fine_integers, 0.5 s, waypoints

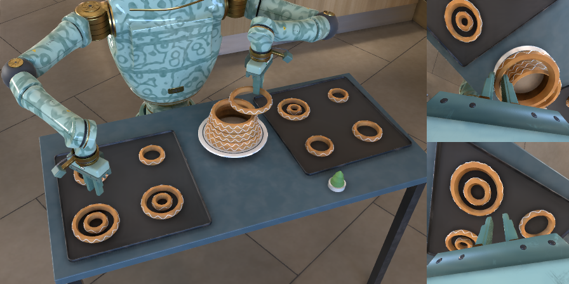R 565 -348 78, -1 1 -100, -78 -63 0, 22. L 377 221 161, 0 1 -100, 71 -71 -1, 16. Base. Camera 1516 -326 1084, -69 24 -68, 32 95 0
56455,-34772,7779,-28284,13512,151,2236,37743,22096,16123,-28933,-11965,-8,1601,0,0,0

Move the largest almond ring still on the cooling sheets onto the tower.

58562,-39654,4991,-27782,14446,33,2236,38377,16201,15806,-29005,-12031,36,954,-1,0,0
